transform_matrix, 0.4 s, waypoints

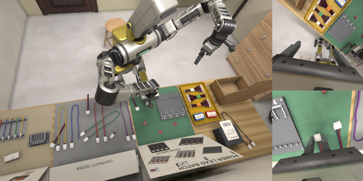R 325 -109 34, 3 -1 -100, -40 -92 0, 23. L 367 226 305, 0 0 -100, 0 -100 0, 110. Base. Camera 543 -455 914, -33 34 -88, 61 79 8
right matrix: 0.916 -0.400 0.026 0.325 -0.400 -0.916 -0.013 -0.109 0.029 0.001 -1.000 0.034; gripper: 0.023
left matrix: 1.000 0.000 0.001 0.367 0.000 -1.000 0.000 0.226 0.001 0.000 -1.000 0.305; gripper: 0.110
base: 0.000 0.000 0.000

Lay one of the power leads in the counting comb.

right matrix: 0.912 -0.409 0.019 0.373 -0.409 -0.913 -0.012 -0.067 0.022 0.003 -1.000 0.079; gripper: 0.000
left matrix: 1.000 0.001 0.001 0.367 0.001 -1.000 0.000 0.226 0.001 0.000 -1.000 0.305
